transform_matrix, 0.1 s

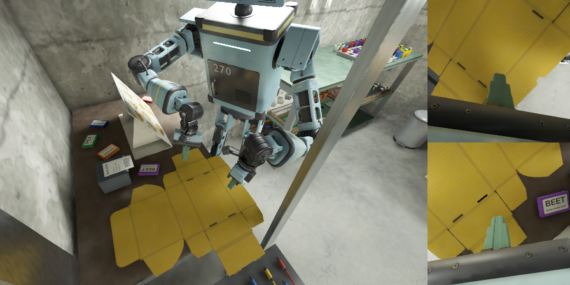R 460 -8 93, 32 0 -95, 56 -81 19, 0. L 474 229 95, 21 -25 -94, -97 7 -23, 0. Base. Camera 870 388 719, -62 -38 -69, -54 84 2
right matrix: 0.769 0.556 0.316 0.460 0.588 -0.809 -0.005 -0.008 0.253 0.189 -0.949 0.093; gripper: 0.000
left matrix: -0.123 -0.970 0.210 0.474 -0.965 0.068 -0.252 0.229 0.230 -0.234 -0.945 0.095; gripper: 0.000
base: 0.000 0.000 0.000

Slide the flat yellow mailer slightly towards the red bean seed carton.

right matrix: 0.608 0.749 0.263 0.474 0.768 -0.639 0.044 -0.007 0.201 0.175 -0.964 0.061
left matrix: -0.362 -0.924 0.121 0.477 -0.913 0.325 -0.248 0.218 0.190 -0.200 -0.961 0.062
